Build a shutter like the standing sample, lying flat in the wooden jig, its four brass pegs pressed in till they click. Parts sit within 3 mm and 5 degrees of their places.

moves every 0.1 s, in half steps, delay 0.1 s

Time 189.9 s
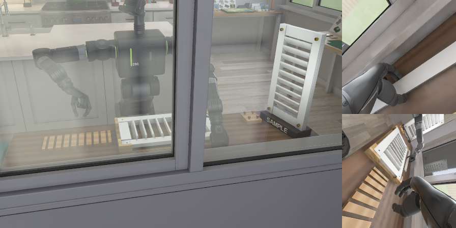C527 R389677603502591458600500506023t515528625i524565625m506566626r490540566l478539559e323632683 L551713578500600500482500598041t515484625i524428626m506429626r490460566l478461560e544649678

Lt501476495i499509498m500508497r500500497l501500497
Lt502468491i499515497m499513495
L501504502m499513495r500500497l501500497
L500490503t502468491i498516496m499516495r500500497l501500497
L498470504r500500497
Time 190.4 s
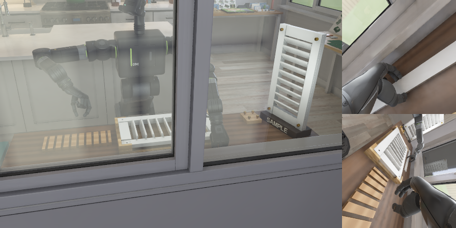C527 R389677603502591458600500506023t515528625i524565625m506566626r490540566l478539559e323632683 L551714578500600500482500598038t515482625i524429625m506428625r490460563l479461557e544649678

L499440508r500500497l500500498
L497416512r500500497l500500498
L487406518497500500500e543448519
L467412523r500499498l500499498
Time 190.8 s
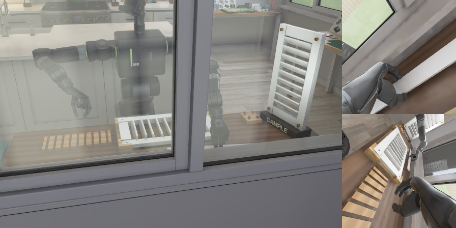C527 R389677603502591458600500506023t515528625i524565625m506566626r490540566l478539559e322632683 L550701579500600500481500598038t515482625i523429625m506429626r491460559l479461553e553641682

L437440527497498500500
L412472527496498498500
L398488530493498498500r499499499l500499499
L397492531493498498500
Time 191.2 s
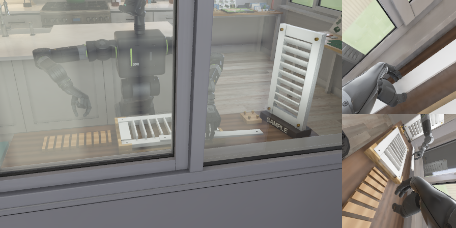C527 R389677603502591458600500506023t515528625i524565625m506566626r490540566l478539559e322632683 L538690584501600497481503598038t515482625i523429625m506429626r491459558l479460552e557636685

L398492530494498499500e488494489
L397492528494498499500r500499499l500499499e478492482
L400492529493498498500e473496478
L400494529493498498500e467502475
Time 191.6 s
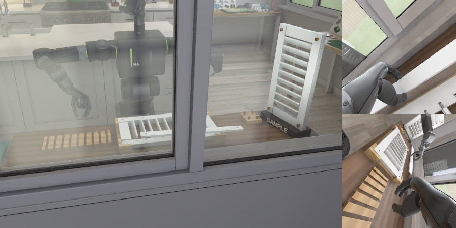C527 R389677603502591458600500506023t515528625i524565625m506566626r490540566l478539559e323632683 L516689590503600492479509597038t515482625i523429625m506429626r490458557l478459551e555635683

L407504528495498497500e463508473
L419512524496500498500e463512476
L453522515497500500500e472518484
L482528507e487516493
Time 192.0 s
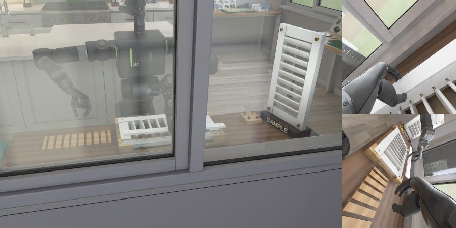C527 R389677603502591458600500506023t515528625i524565625m506566626r490540566l478539559e323632683 L496690595505599487478514597038t515482625i523429625m506429626r490458556l478458550e548637678

L500520503
hold
hold
hold
